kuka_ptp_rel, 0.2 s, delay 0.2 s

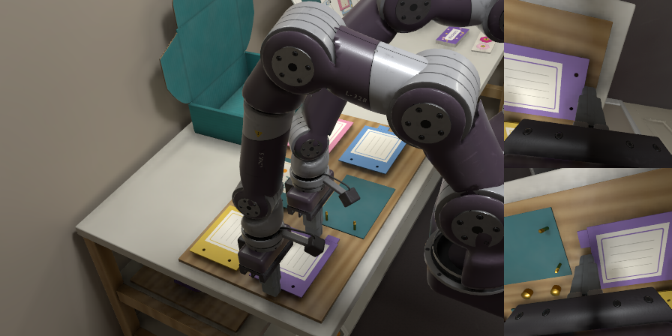R joints -42 43 20 90 0 28 42, 374 92 26, 0 0 -100, -1 100 0, 0. L joints 11 27 33 108 -1 12 -9, 374 249 27, 0 0 -100, -1 100 0, 0. Torso joints 691. Base. Camera -53 789 862, 48 -61 -63, -83 -54 -11

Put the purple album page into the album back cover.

R: PTP_REL {A1 0.20, A2 -1.79, A3 -0.22, A4 1.15, A5 -0.01, A6 0.85, A7 -0.19}
R: GRIP(0.4)
L: PTP_REL {A1 -0.58, A2 -1.65, A3 -0.58, A4 1.03, A5 -0.14, A6 1.20, A7 0.72}
L: GRIP(0.2)
